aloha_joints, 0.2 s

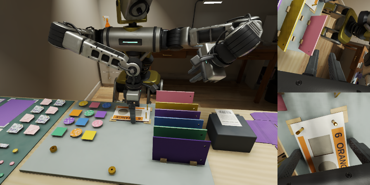R joints 104 0 -112 100 102 -66 2, 340 62 24, 0 0 -100, 100 4 0, 108. L joints 119 61 -115 91 -36 111 -35, 337 282 207, -58 -38 -72, -71 -19 68, 22. Torso joints 327. Base. Camera 896 184 445, -85 -16 -49, -17 98 -2
[2.082, 1.072, -2.003, 1.591, -0.629, 1.940, -0.607, 0.20, 1.824, 0.004, -1.955, 1.739, 1.778, -1.159, 0.033, 0.99, 0.327, 0.000, 0.000, 0.000]

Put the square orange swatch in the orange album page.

[2.102, 1.043, -2.026, 1.581, -0.688, 1.902, -0.661, 0.20, 1.844, 0.004, -1.957, 1.743, 1.798, -1.154, 0.028, 0.99, 0.328, 0.000, 0.000, 0.000]
